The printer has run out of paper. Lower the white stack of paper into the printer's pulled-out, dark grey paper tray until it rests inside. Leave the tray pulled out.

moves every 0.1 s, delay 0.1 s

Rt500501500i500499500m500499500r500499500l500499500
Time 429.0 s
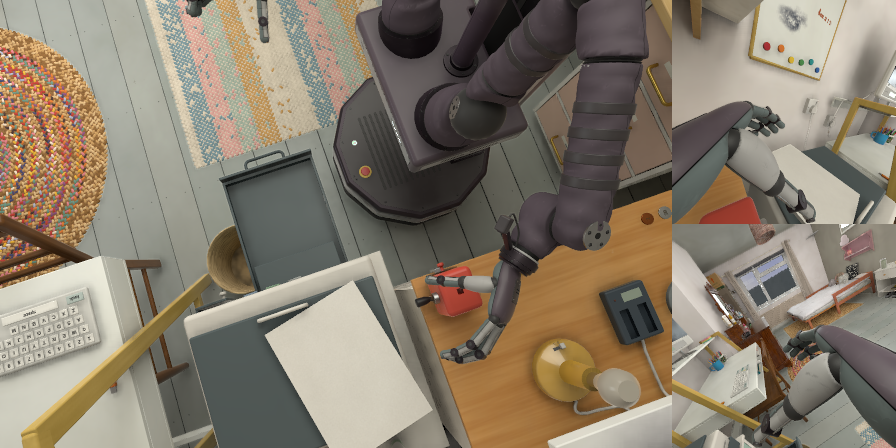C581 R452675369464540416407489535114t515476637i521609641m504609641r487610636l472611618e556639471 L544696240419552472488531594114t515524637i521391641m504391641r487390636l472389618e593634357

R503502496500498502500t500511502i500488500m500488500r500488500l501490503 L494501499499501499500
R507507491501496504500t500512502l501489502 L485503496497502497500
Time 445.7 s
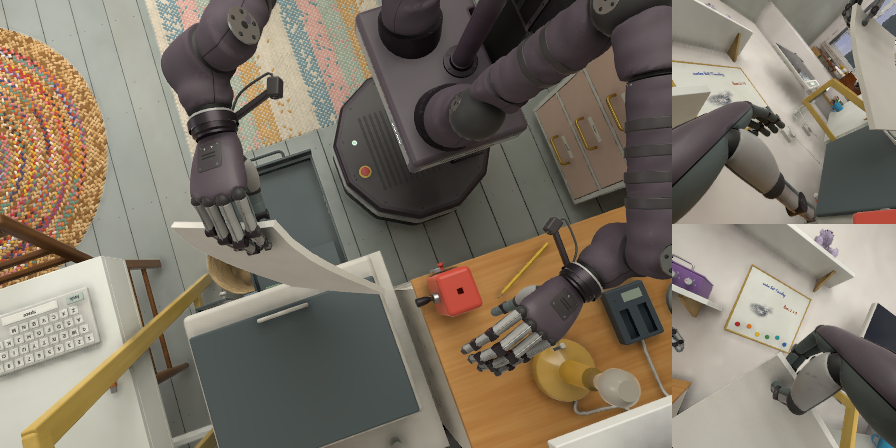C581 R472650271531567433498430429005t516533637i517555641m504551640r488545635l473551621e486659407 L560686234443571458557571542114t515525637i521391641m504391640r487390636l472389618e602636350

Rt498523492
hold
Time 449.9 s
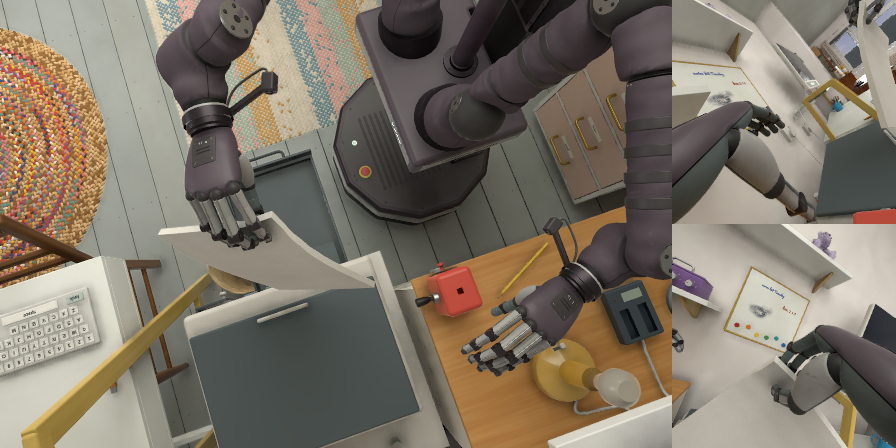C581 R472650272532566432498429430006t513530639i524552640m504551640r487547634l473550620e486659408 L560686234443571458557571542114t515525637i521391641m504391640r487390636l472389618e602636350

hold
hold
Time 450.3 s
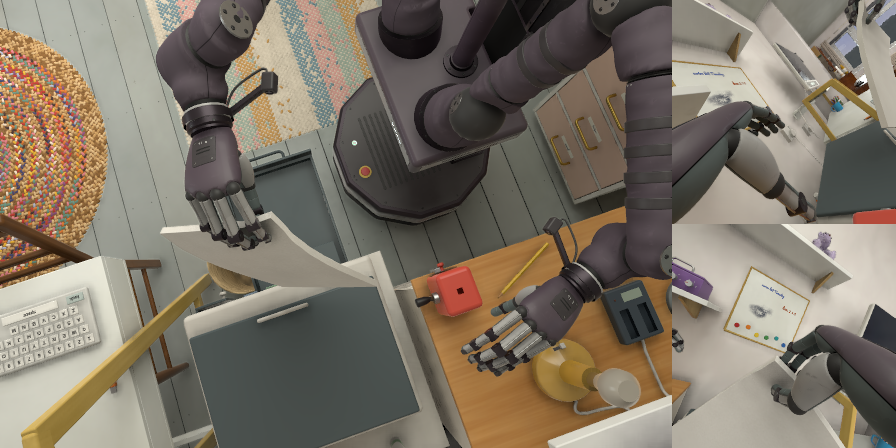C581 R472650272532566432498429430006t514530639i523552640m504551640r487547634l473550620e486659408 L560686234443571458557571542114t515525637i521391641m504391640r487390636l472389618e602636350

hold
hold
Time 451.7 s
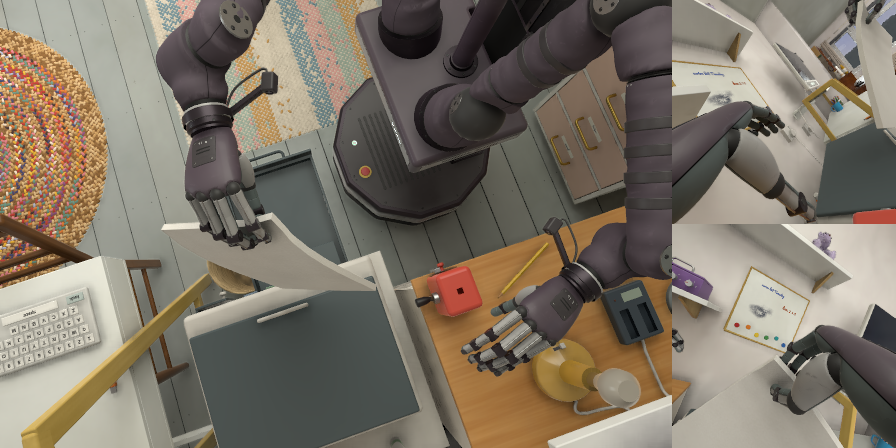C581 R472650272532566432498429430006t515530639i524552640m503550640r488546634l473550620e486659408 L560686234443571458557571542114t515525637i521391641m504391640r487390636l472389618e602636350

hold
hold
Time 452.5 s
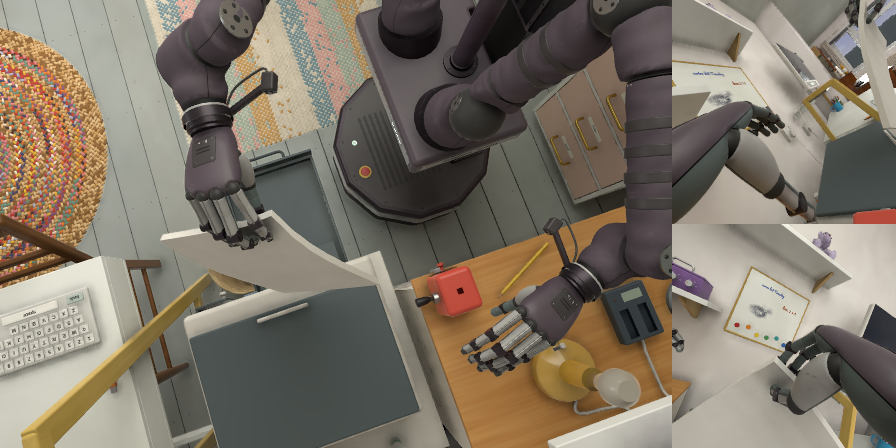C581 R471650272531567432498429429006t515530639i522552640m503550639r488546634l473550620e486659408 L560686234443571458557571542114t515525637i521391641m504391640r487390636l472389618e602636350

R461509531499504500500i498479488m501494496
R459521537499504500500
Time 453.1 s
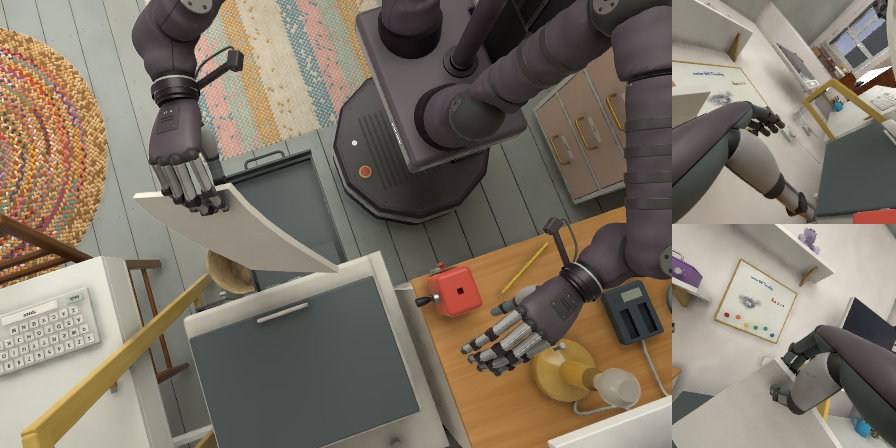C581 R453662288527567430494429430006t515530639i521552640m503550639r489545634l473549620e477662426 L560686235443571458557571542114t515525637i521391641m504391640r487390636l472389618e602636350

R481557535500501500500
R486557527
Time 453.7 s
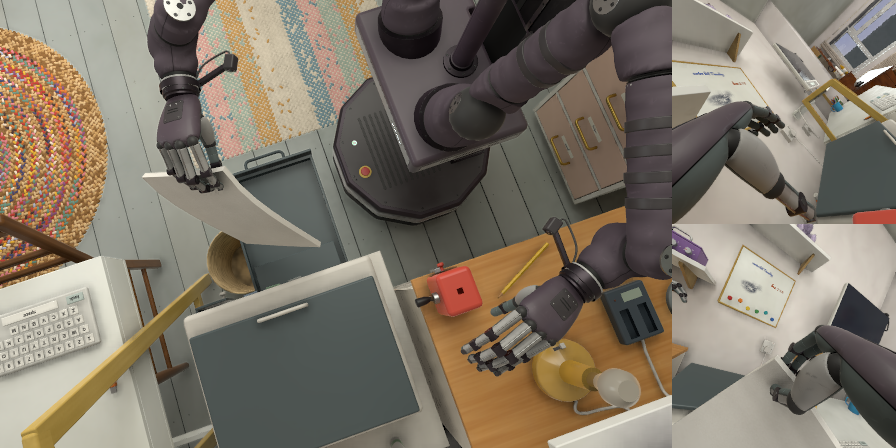C581 R446691300526567430493429430006t515530639i521552640m504550639r489545634l473549620e468673440 L560686235443571458557571542114t515525637i521391641m504391640r487390636l472389618e602636350

R500543511
R502536516
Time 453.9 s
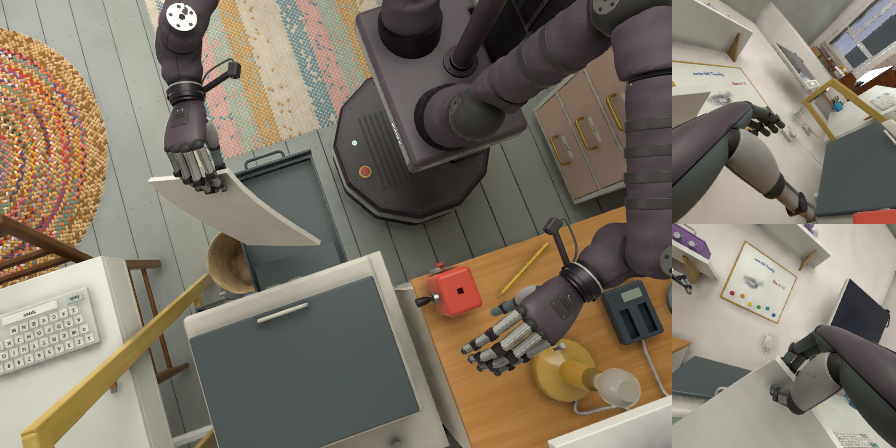C581 R445697301526567430493429430006t515530639i521552640m504550639r488545634l473549620e467675441 L560686235443571458557571542114t515525637i521391641m504391640r487390636l472389618e602636350

R503531524
R506527537
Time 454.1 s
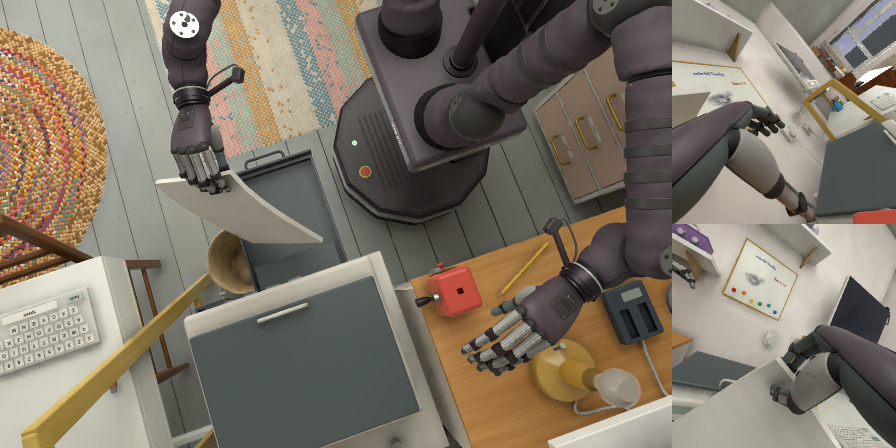C581 R446705304526567430493429430006t515530639i521552640m504550639r488546634l473549620e465680445 L560686234443571458557571542114t515525637i521391641m504391640r487390636l472389618e602636350

R508525549500499501500
R510525558500499502500
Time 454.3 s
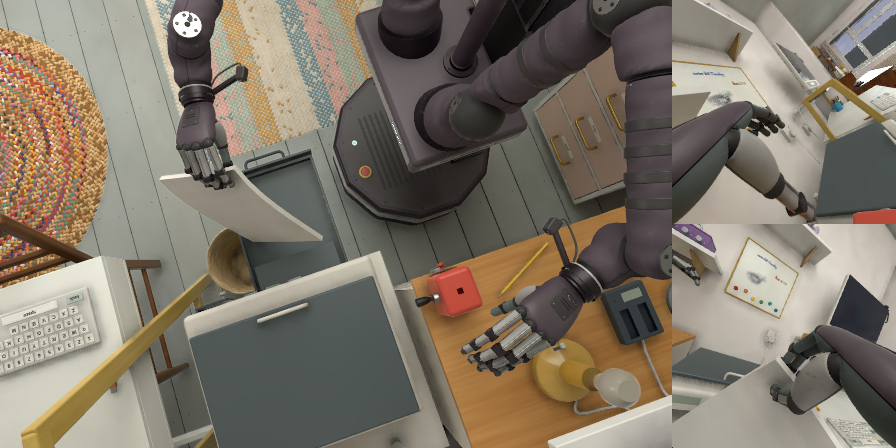C581 R446709309526566430493429430006t515530639i521552640m504550639r488546634l473549620e465682452 L560686234443571458557571542114t515525637i521391641m504391640r487390636l472389618e602636350

R511528561500498503500
R512533561498498504500
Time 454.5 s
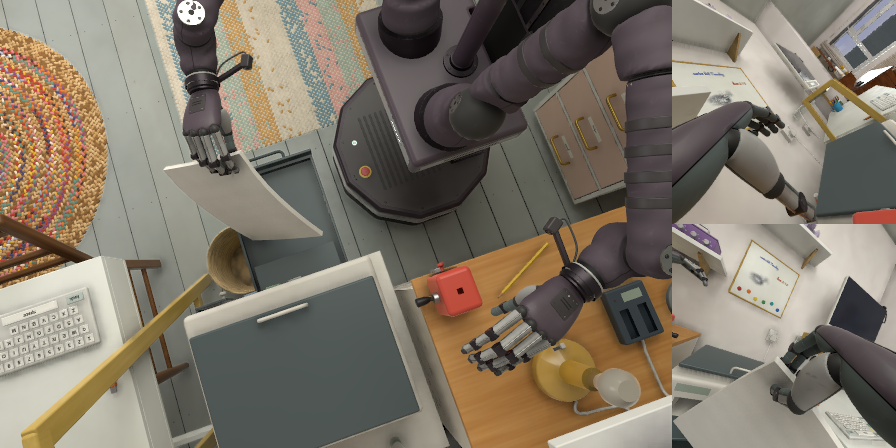C581 R448712316525567430494429430006t515530639i521552640m504550639r488546634l473549620e465682456 L560685235443571458557571542114t515525637i521391641m504391640r487390636l472389618e602636350

R513536559497498504500t503528490m500495498r500497498
R516540553496497505500
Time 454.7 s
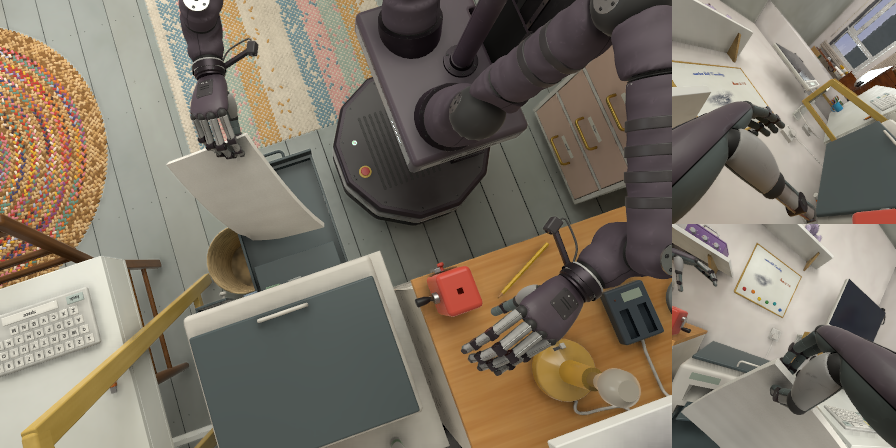C581 R450718328524567430496428431006t515529639i521551639m504550638r488546635l473549620e468687470 L560685235443571458557571542114t515525637i521391641m504391640r487390636l472389618e602636350

R521542546494497505500
R526542538493497506500
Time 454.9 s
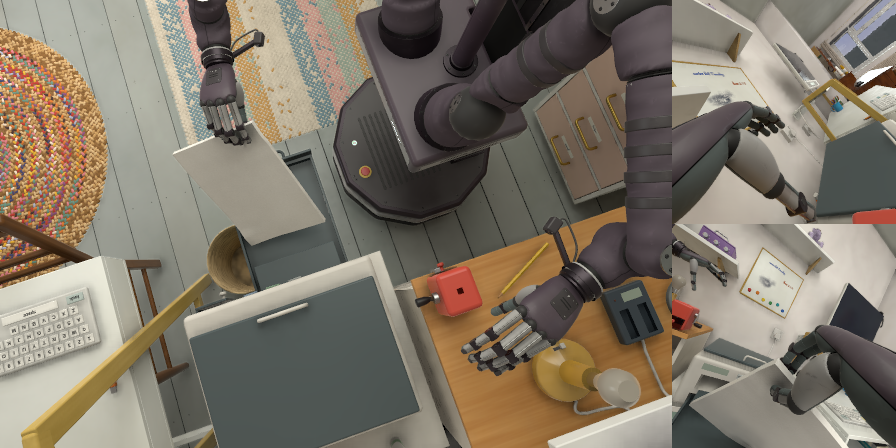C581 R452725337523566428499427432006t515529639i521551639m504550639r488546634l473549620e469694478 L560685235443571458557571542114t515525637i521391641m504391640r487390636l472389618e602636350

R529542530492497506500
R527537522492497505500
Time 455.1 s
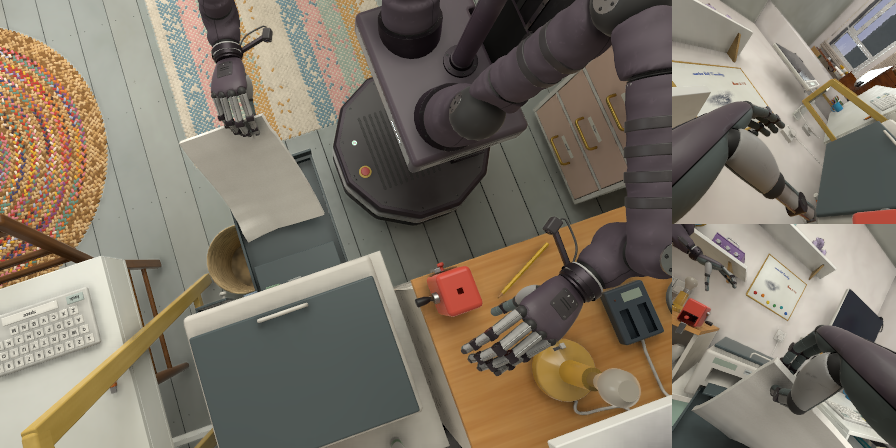C581 R456732343522564426502424435006t514529639i521551639m504550639r488546634l473549620e471702485 L560685235443571458557571542114t515525637i521391641m504391640r487390636l472389618e602636350

R523530516493497504500
R515519510 L501500500
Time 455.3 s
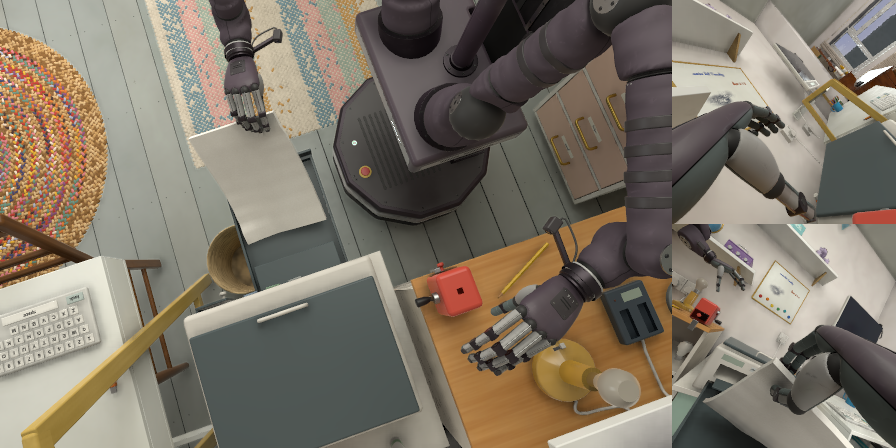C581 R460738346521561424506421439006t515529639i521551639m504549639r488545633l473549620e472710489 L560685235443571458557571542114t515525637i521391641m504391640r487390636l472389618e602636350

hold
Rm500496499
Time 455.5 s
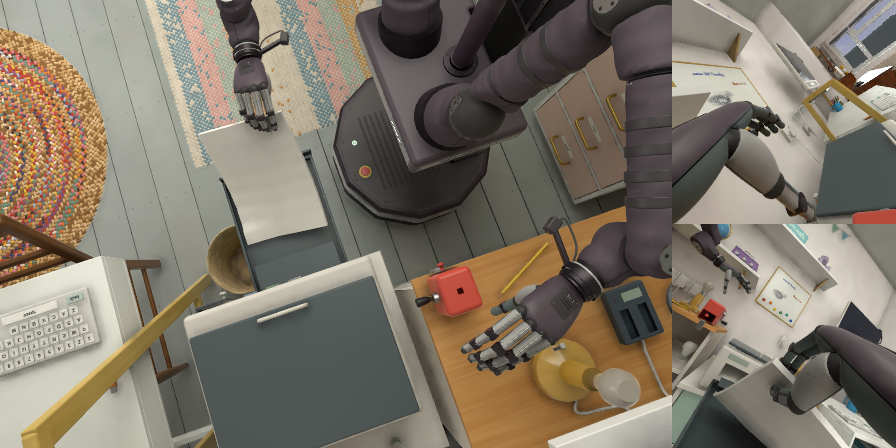C581 R463741347521560422507420441006t515529639i521551639m504549639r488545633l473549620e473713490 L560685235443571458557571542114t515525637i521391641m504391640r487390636l472389618e602636350

hold
hold
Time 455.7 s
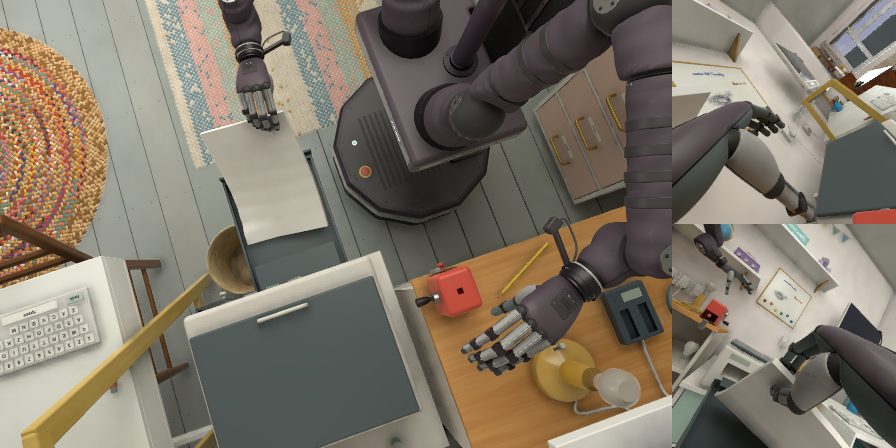C581 R463741348521559422508420441006t515529639i521551639m504549639r488545633l473549620e473713490 L560685235443571458557571542114t515525637i521391641m504391640r487390636l472389618e602636350

hold
R501499500
hold
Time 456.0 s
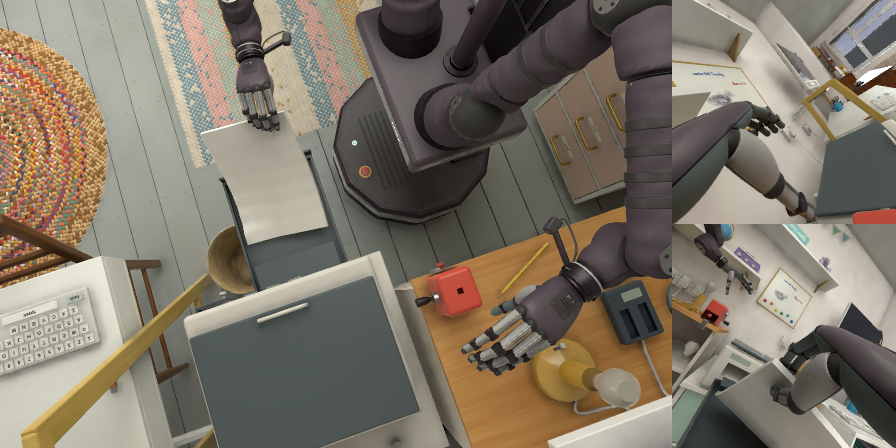C581 R463742348521560422508420441006t515529639i521551639m503549639r488545633l473549620e473713490 L560686235443571458557571542114t515525637i521391641m504391640r487390636l472389618e602636350

R501500500
R501500499
hold
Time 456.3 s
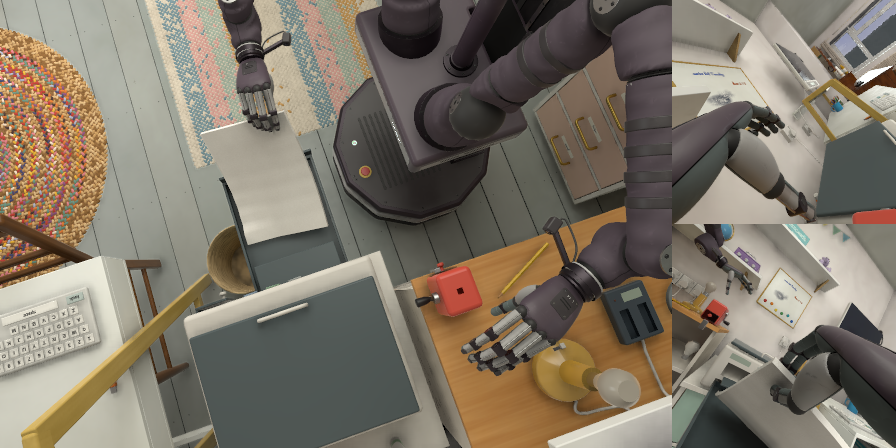C581 R463742348521560422508420440006t515529639i521551639m503549639r488545633l473549620e473713490 L560686235443571458557571542114t515525637i521391641m504391640r487390636l472389618e602636350

hold
hold
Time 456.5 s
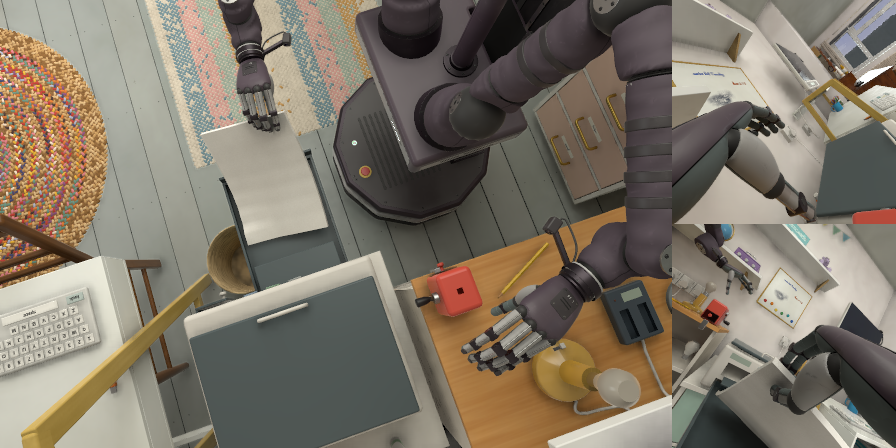C581 R463742347521560422508420441006t515529639i521551639m503549639r488545633l473549620e472713490 L560686235443571458557571542114t515525637i521391641m504391640r487390636l472389618e602636350

R501499501
Rt504529489m501497499r500499500
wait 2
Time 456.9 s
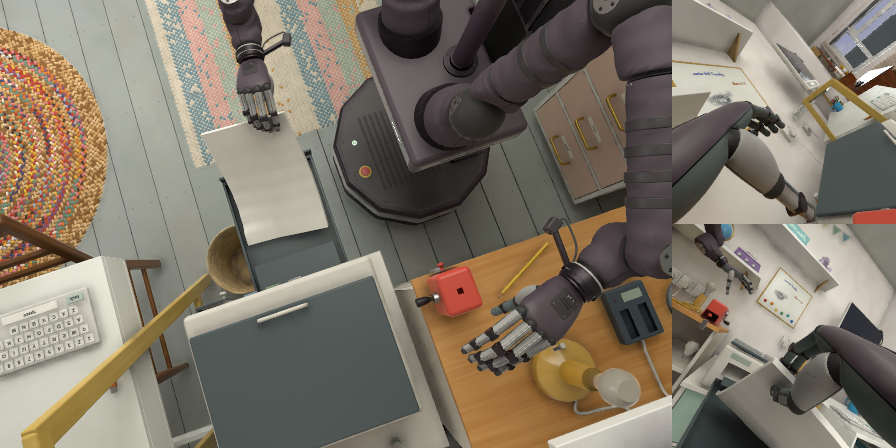C581 R463742347521560423508420440006t515529639i521551639m504549639r488545633l473549620e473713490 L560686235443571458557571542114t515525637i521391641m504391640r487390636l472389618e602636350

hold
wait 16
R502506498499498501500
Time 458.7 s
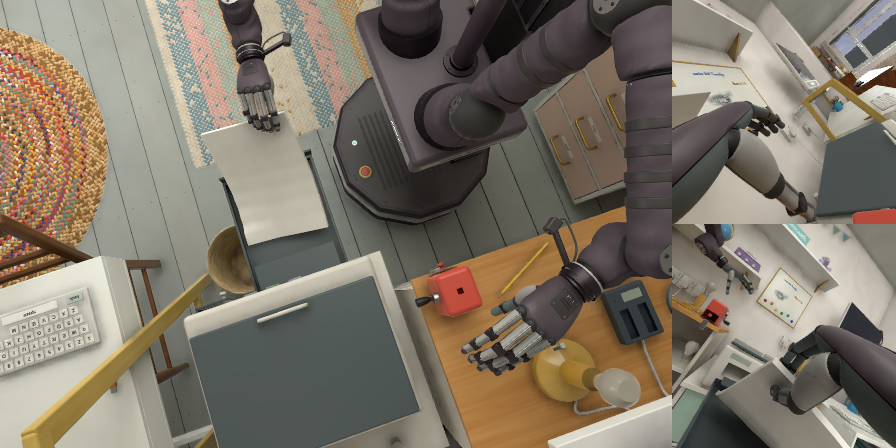C581 R463742347521560422508420441006t515529639i521551640m504550639r488545634l473549620e473713490 L560686235443571458557571542114t515525637i521391641m504391640r487390636l472389618e602636350

R504514496498497502500
R507526493496495502500
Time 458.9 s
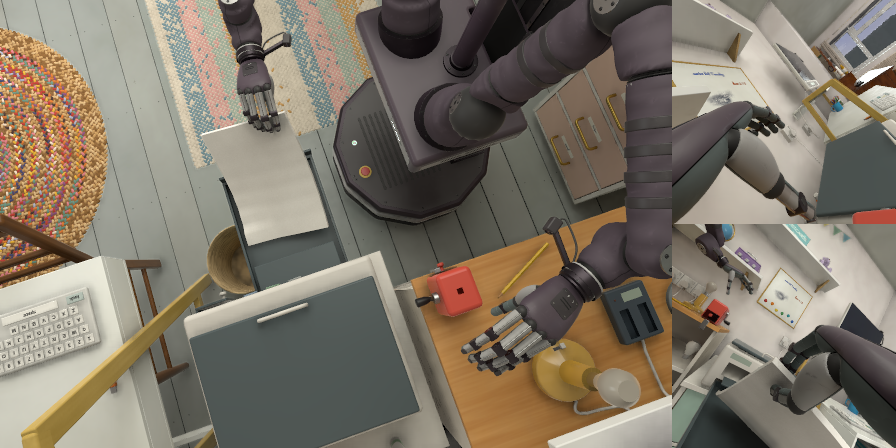C581 R463744347521559422509420441006t515529639i521551640m504550639r488545634l473549620e472715489 L560685235443571458557571542114t515525637i521391641m504391640r487390636l472389618e602636350

R509533490495493503500
R510538486496493503500
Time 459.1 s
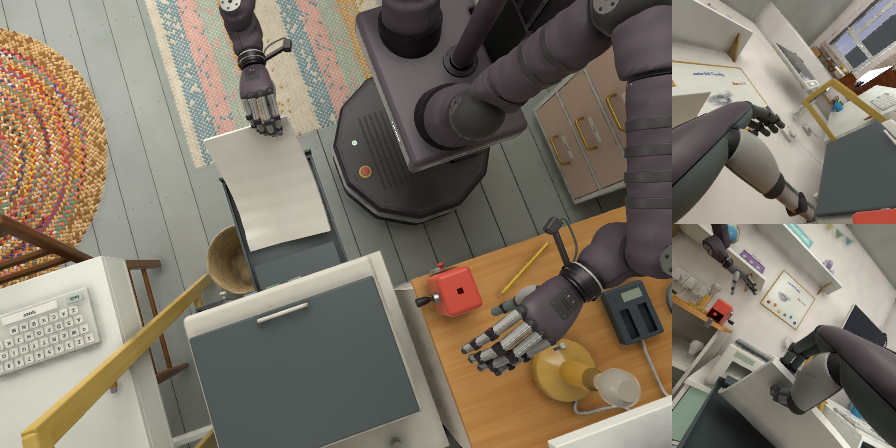C581 R465749345523558422512418443006t515529639i521551640m504550639r488545634l473549620e471721488 L560686235443571458557571542114t515525637i521391641m504391640r487390636l472389618e602636350

R512538481497494503500
R513536477t505529489
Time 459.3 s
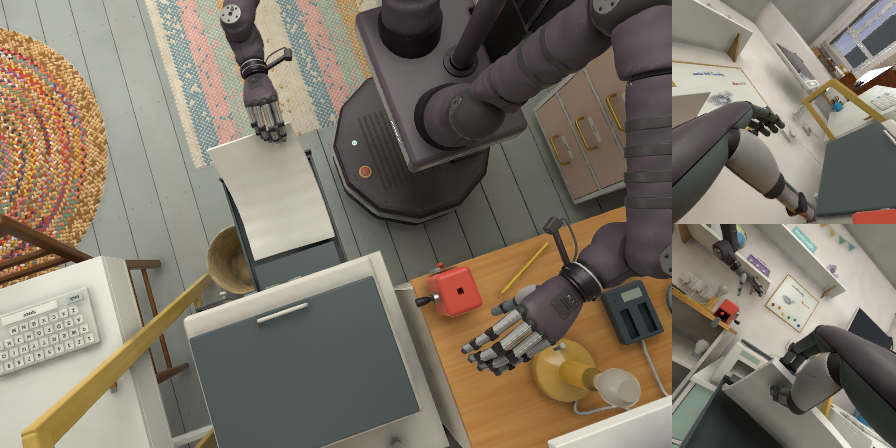C581 R466755343525557421515418445006t515529639i521551640m504550639r488545634l473549620e469727485 L560685235443571458557571542114t515525637i521391641m504391640r487390636l472389618e602636350

R513532474
R512529474501500500500
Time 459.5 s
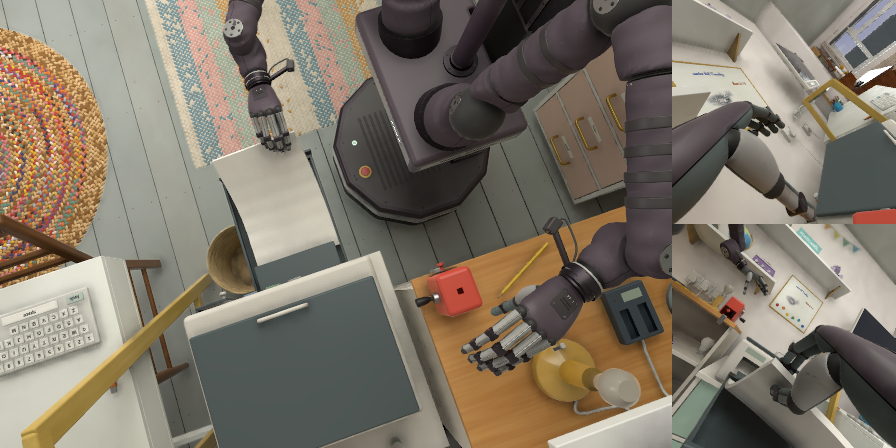C581 R468761339526556421517417446006t515529639i521551639m504549639r488545634l473549620e467732481 L560686235443571458557571542114t515525637i521391641m504391640r487390636l472389618e602636350

R510526476502502499500
R509523478504502499500
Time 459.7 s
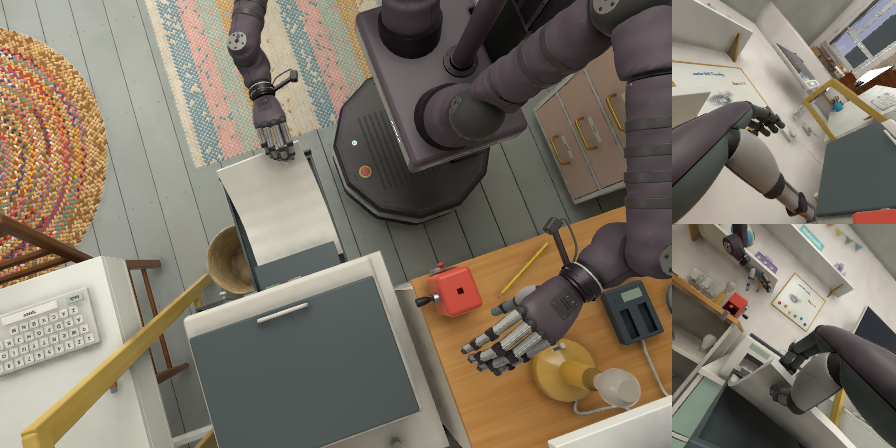C581 R470764335525557422517418446006t515529639i521551639m504549639r488545634l473549620e467733479 L560686235443571458557571542114t515525637i521391641m504391640r487390636l472389618e602636350

R508522480505503499500
R508521482506503498500
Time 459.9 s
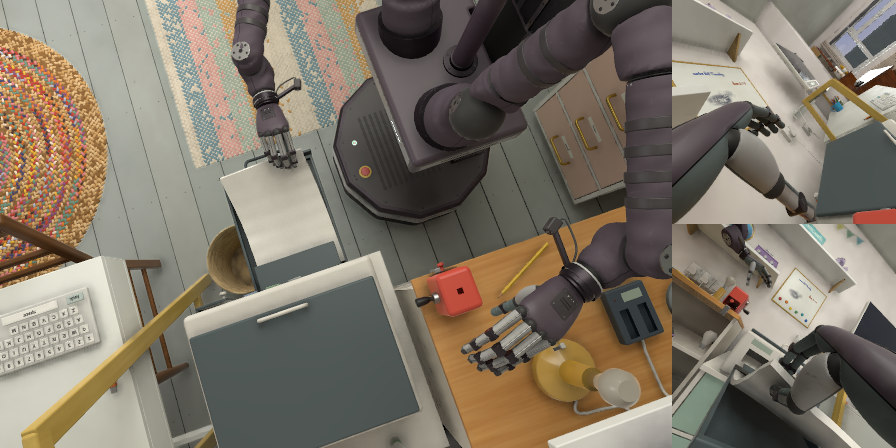C581 R471769331525559423515419443006t515529640i521551639m504549639r488545634l473549620e464736474 L560686235443571458557571542114t515525637i521391641m504391640r487390636l472389618e602636350

R507521484507503497500
R505520488507504496500
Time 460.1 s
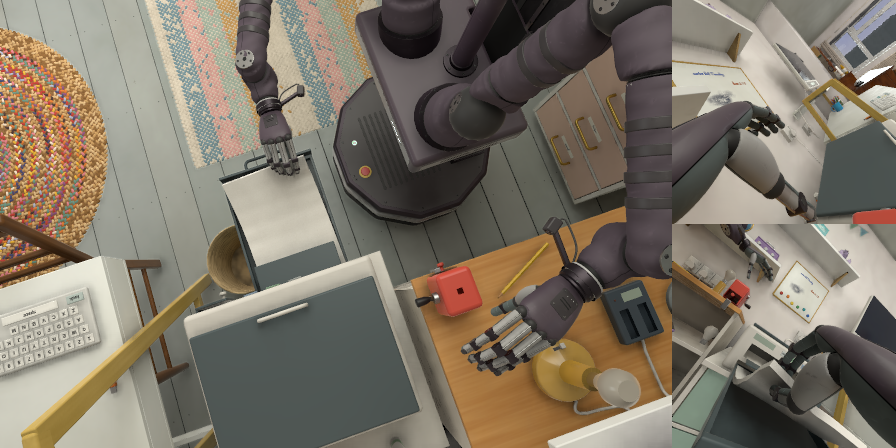C581 R472773328524561424512421440006t515529640i521551639m504549639r488545634l473549620e463736472 L560686235443571458557571542114t515525637i521391641m504391640r487390636l472389618e602636350

R503520492508505496500t505530488i498482490m500498500
R501519496508506495500
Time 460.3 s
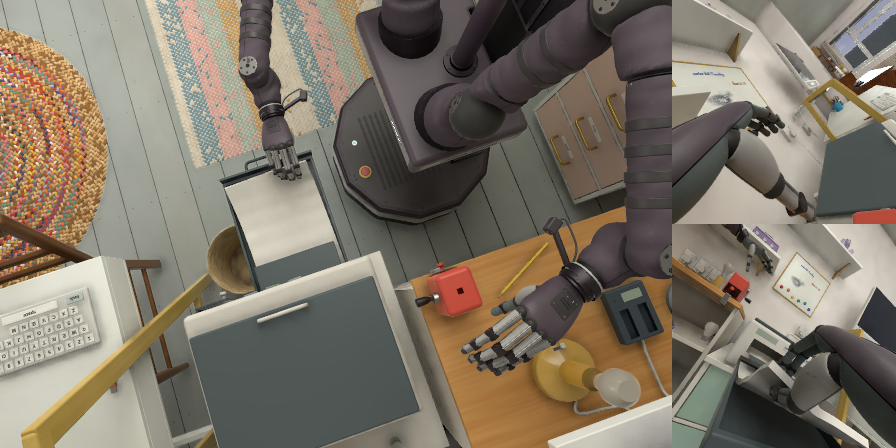C581 R473776327524563426509423437006t515529640i520550639m504549639r488545633l473549620e462735470 L560686235443571458557571542114t515525637i521391641m504391640r487390636l472389618e602636350

R500517498507506495500
R500514499506505495500
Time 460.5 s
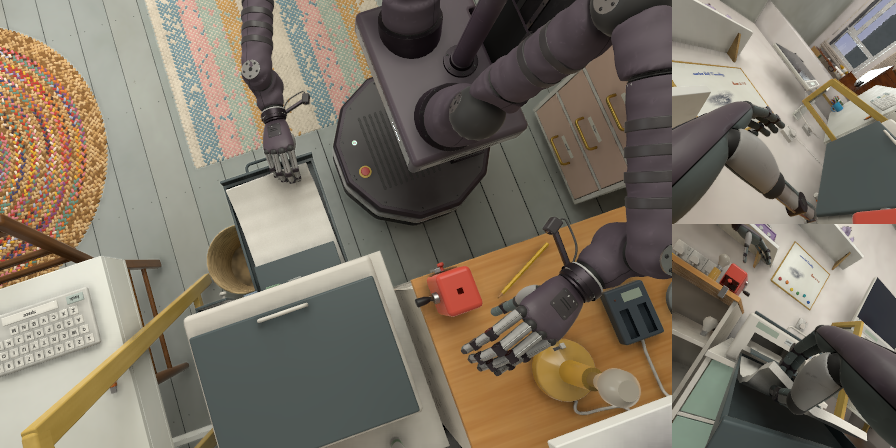C581 R473779326523565428505425434006t515528640i519550638m504549639r488545633l473549620e462734469 L560686235443571458557571542114t515525637i521391641m504391640r487390636l472389618e602636350

R500511500505504496500
hold
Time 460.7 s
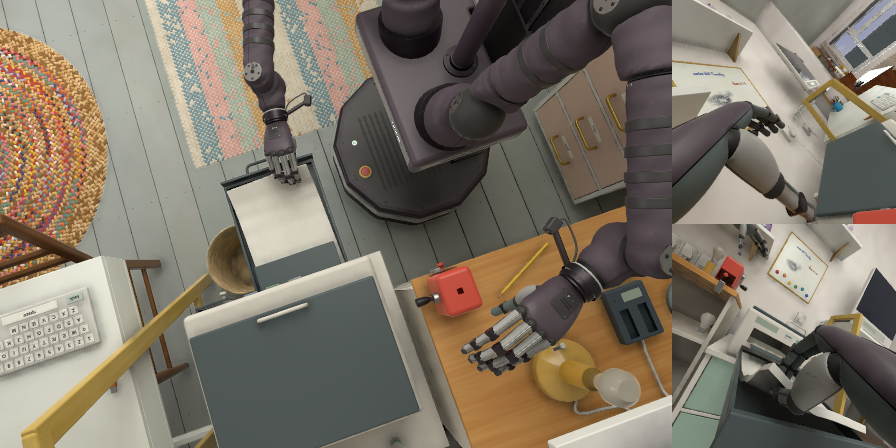C581 R473781326523567429501427432006t515528640i519550638m504549639r488545634l473549620e462734468 L560686235443571458557571542114t515525637i521391641m504391640r487390636l472389618e602636350

R500503500
Rt504532487i500484492
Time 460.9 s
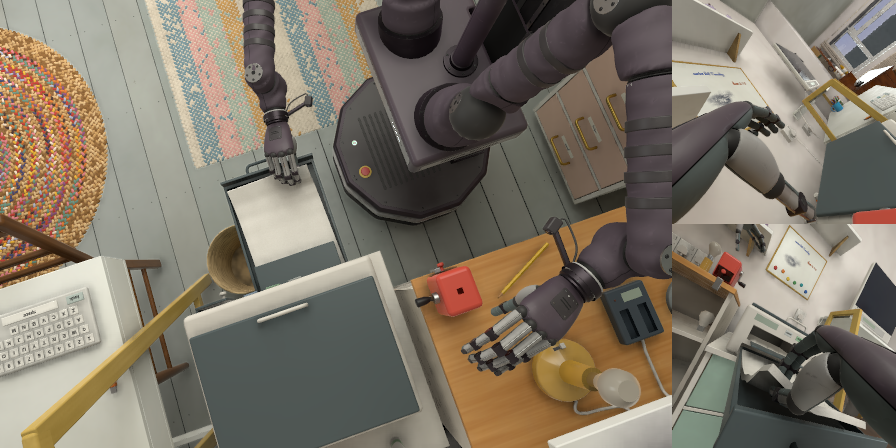C581 R473782326523567430500428431006t515528640i519550638m504549639r488545634l473549620e461734468 L560686235443571458557571542114t515525637i521391641m504391640r487390636l472389618e602636350

hold
hold
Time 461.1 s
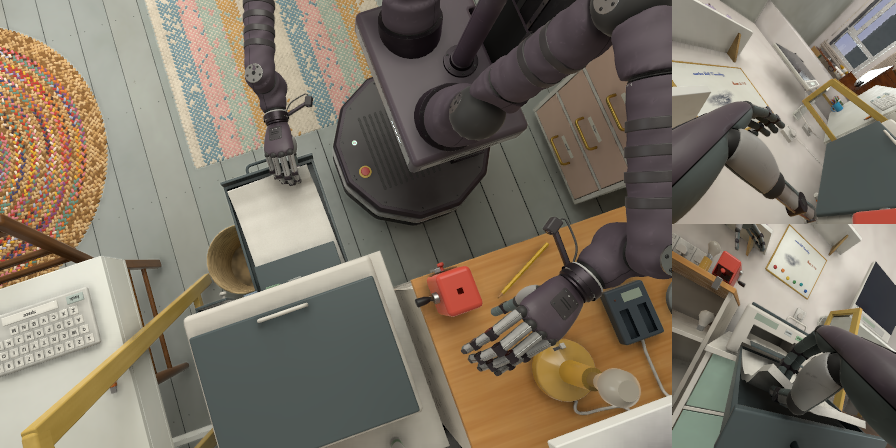C581 R473782326523567430499428431007t515528640i519550638m504549639r488545634l473549620e461734468 L560686235443571458557571542114t515525637i521391641m504391640r487390636l472389618e602636350

hold
hold
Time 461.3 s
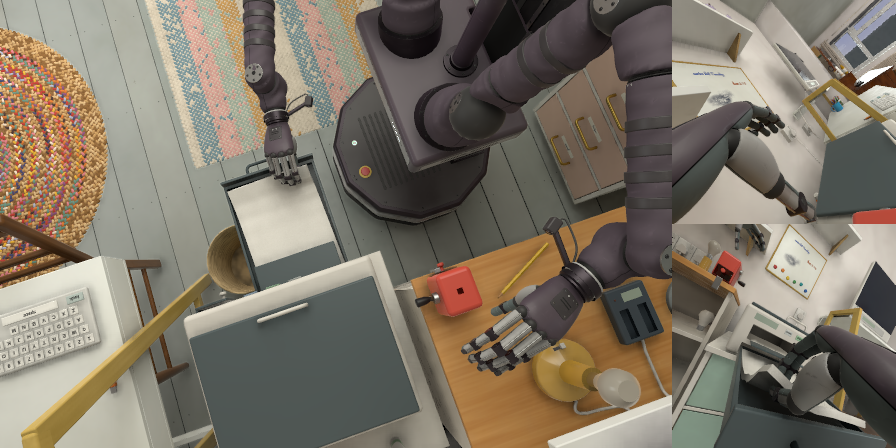C581 R473782326523567430499428431007t515528640i519550638m504549639r488545634l473549620e461734468 L560686235443571458557571542114t515525637i521391641m504391640r487390636l472389618e602636350

hold
Ri500484493
hold
R501500500501500500500
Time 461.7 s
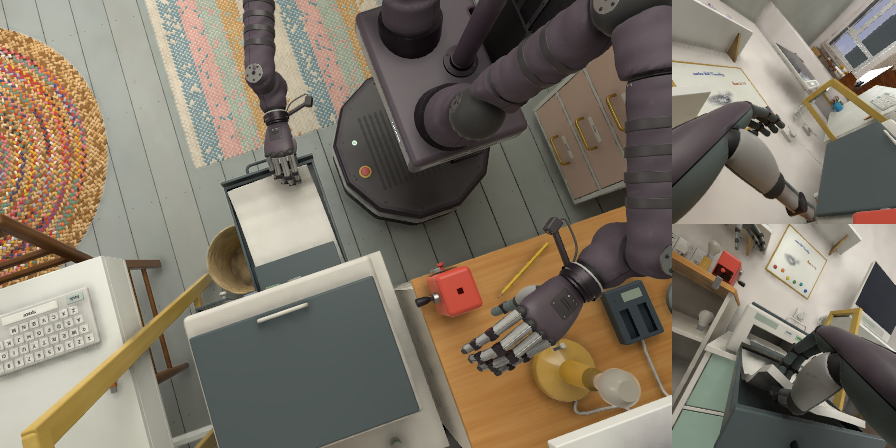C581 R473782326523567430499428431007t515528640i520550638m504549639r487545634l473549620e461734468 L560686235443571458557571542114t515525637i521391641m504391640r487390636l472389618e602636350

Ri498486494r501497499
hold
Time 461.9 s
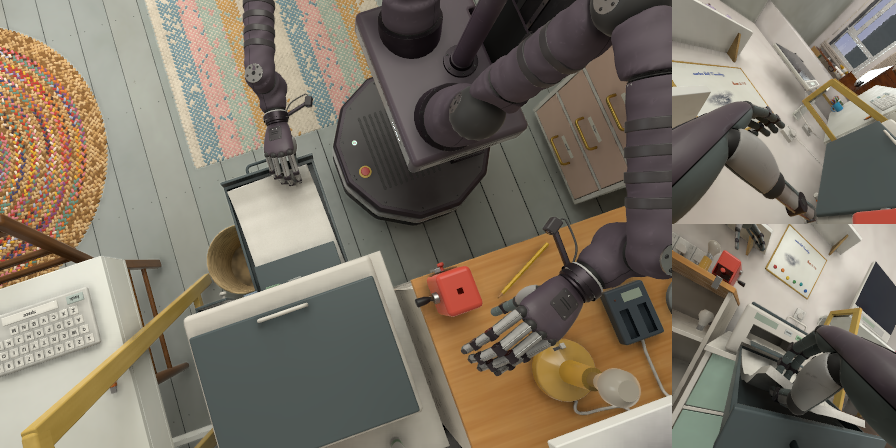C581 R473782326523568430499428430007t515528640i522550638m504550640r487546634l473549620e461734468 L560686235443571458557571542114t515525637i521391641m504391640r487390636l472389618e602636350

hold
hold
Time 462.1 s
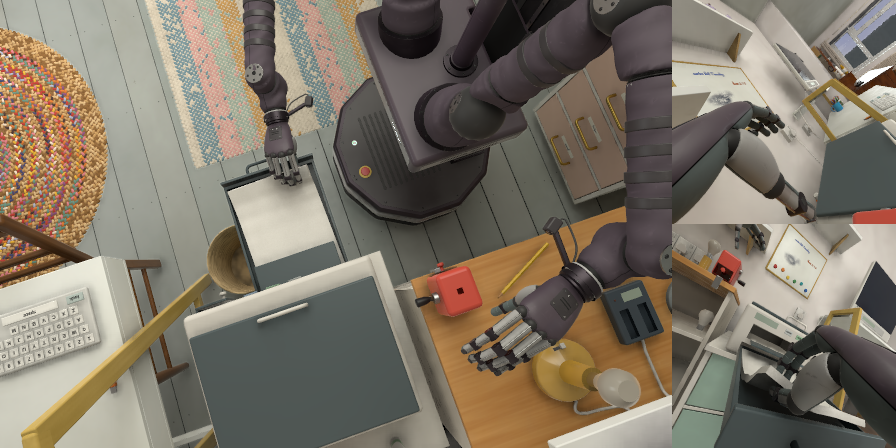C581 R473782326523568430499428430007t515528640i521550638m504550640r488546634l473549620e461734468 L560686235443571458557571542114t515525637i521391641m504391640r487390636l472389618e602636350

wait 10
R500499501t504528490i498489496r501497499
R500498501t502512496i499495498m500499499r500499500
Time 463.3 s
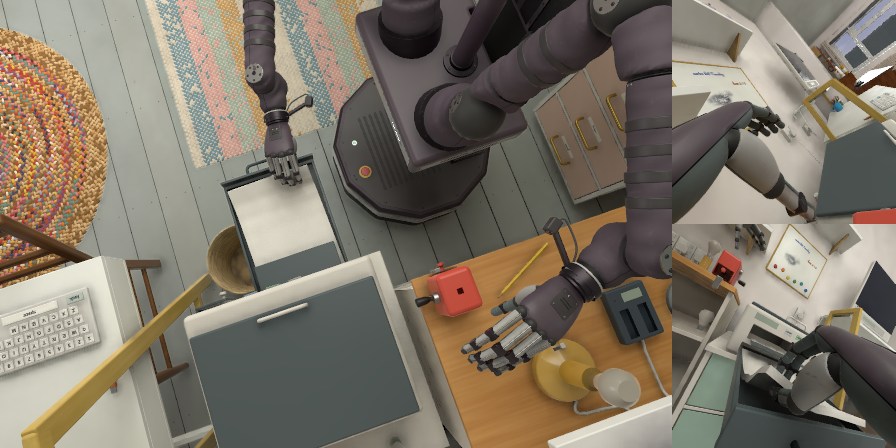C581 R473782326523568430500428430007t515528640i521550638m504550640r488546634l473549620e461734468 L560686235443571458557571542114t515525637i521391641m504391640r487390636l472389618e602636350

R499497502t500499500i500501500m500501500r500501500l500501500
R499495504t500497500i501503500m500503500r500503500l500503500
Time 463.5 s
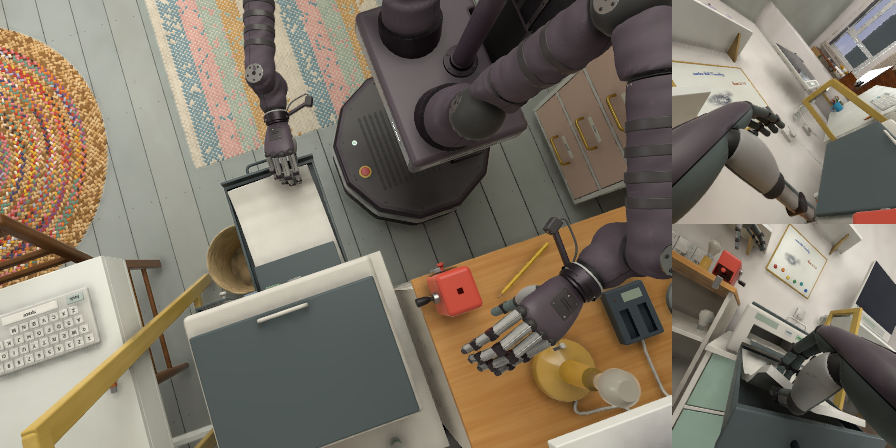C581 R473782326523568430499428430008t515527640i521550638m504550639r488546634l473549620e461733468 L560686235443571458557571542114t515525637i521391641m504391640r487390636l472389618e602636350

R498494507500500501500t500497500i501505501m500506501r500505500l500505500
R498493510500499502500t500496499i500510501m500509500r500512501l500508500
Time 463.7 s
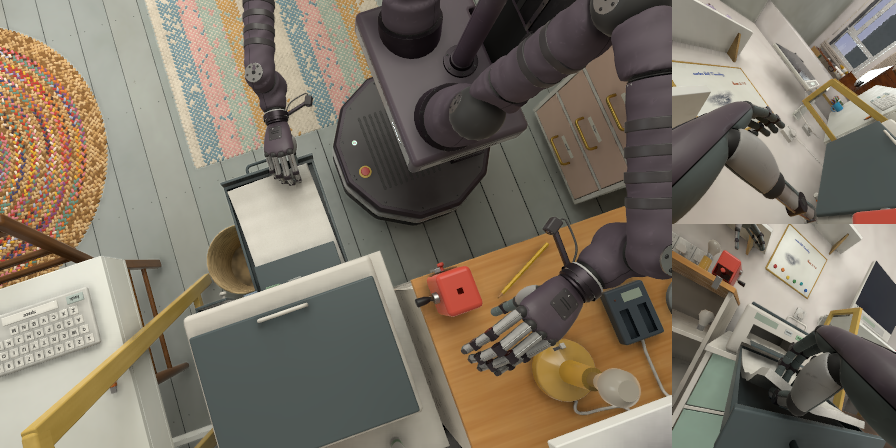C581 R473782327523568430499428430013t515524640i521552638m504552640r488548634l473551620e461733469 L560686235443571458557571542114t515525637i521391641m504391640r487390636l472389618e602636350

R497493512i500507501m500507500r499511501l500509500
R496492514500498502500t500500499i500504501r500508501l500509501
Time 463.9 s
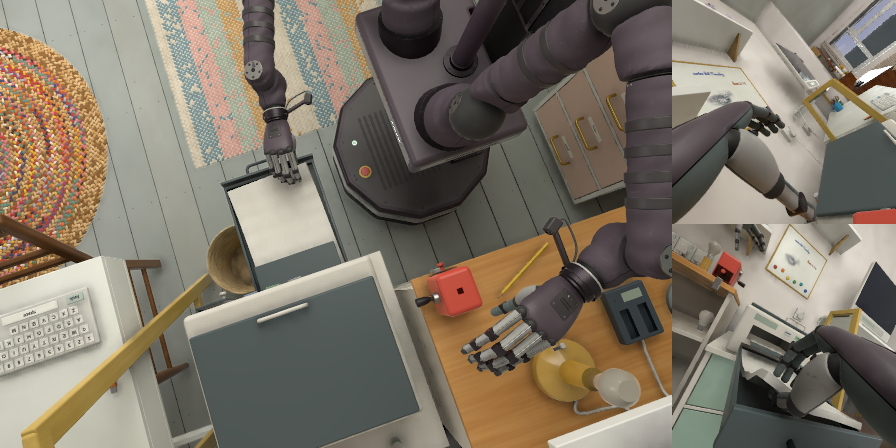C581 R472781328523568430500428430022t515520640i521558639m504557640r488555635l473557620e462731470 L560686235443571458557571542114t515525637i521391641m504391640r487390636l472389618e602636350

R495489515500498502500t500502500m500502501
R495483516500497503500t501503500i500500501r500502501
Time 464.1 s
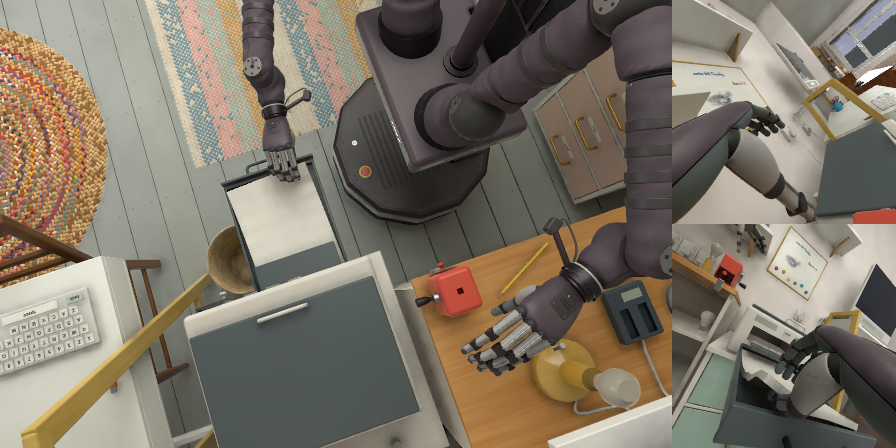C581 R472780331523568431502428430025t515520639i521560640m504560640r488560635l473562621e462730472 L560686235443571458557571542114t515525637i521391641m504391640r487390636l472389618e602636350

R495474517501497504500t501504500
R495465517502496505500t500505499
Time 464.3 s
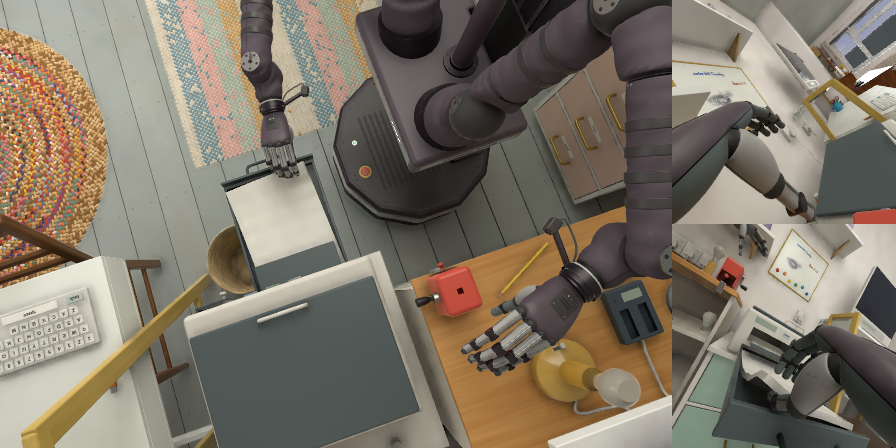C581 R471778332523568431503428430025t515520640i521560640m504560640r488560635l473564621e463728473 L560686235443571458557571542114t515525637i521391641m504391640r487390636l472389618e602636350

R495457517503496505500t500505499
R495454516504496505500t500501500
